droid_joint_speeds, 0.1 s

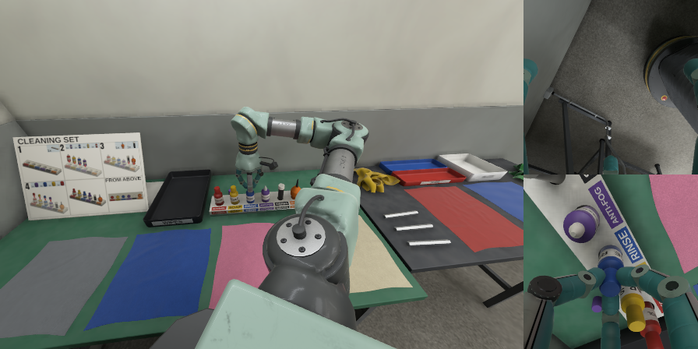R joints 73 102 -67 116 -123 116 100, 277 -537 103, 0 0 -100, 55 83 0, 14, tips 0 -15 146, 13 7 146, -13 7 146. L joints 124 46 -112 82 -107 118 -97, 524 330 238, 0 0 -100, 0 -100 0, 142, tips 0 82 147, 71 -41 147, -71 -41 147. Torso joints 266. Base. Head -69 35. Camera 56 -83 517, 29 -76 -58, -93 -36 0

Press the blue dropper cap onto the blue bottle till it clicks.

[0.00, 0.00, -0.05, 0.01, 0.02, -0.07, 0.04, 0.91, 0.000, 0.015, -0.015, -0.020, -0.005, -0.020, 0.020, -0.010, -0.020, 0.00, 0.00, 0.00, 0.00, 0.00, 0.00, 0.00, 0.00, 0.000, 0.000, 0.000, 0.000, 0.000, 0.000, 0.000, 0.000, 0.000, 0.000, 0.000, 0.000, 0.00, 0.00, 0.00]
